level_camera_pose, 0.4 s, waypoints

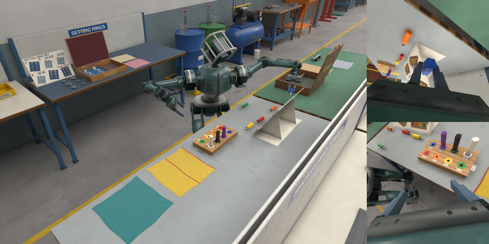R -32 890 1522, 71 71 0, -2 2 -100, 110. L 834 907 1828, -26 77 -58, 91 0 -41, 27. Base. Camera 1889, -2 54 84, 100 3 0
R492722630571571500498502400110 L709727707474577442591500459027 B500500500

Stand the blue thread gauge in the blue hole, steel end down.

L709727707474577442591500459000 B501493506
